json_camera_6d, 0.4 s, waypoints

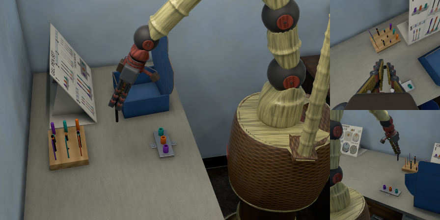R -168 -26 1574, -40 72 57, 20 -54 82, 9. Base. Camera 1193, 0 -79 -61
{"arm": {"position": [-0.168, -0.026, 1.574], "rotation": [-0.895, -0.440, -0.074, 0.200, -0.542, 0.816], "gripper": 0.009}, "base": [0.000, 0.000, 0.000]}

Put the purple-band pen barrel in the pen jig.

{"arm": {"position": [-0.025, -0.008, 1.598], "rotation": [-0.864, -0.502, 0.019, 0.349, -0.572, 0.742], "gripper": 0.000}, "base": [0.000, 0.000, 0.000]}
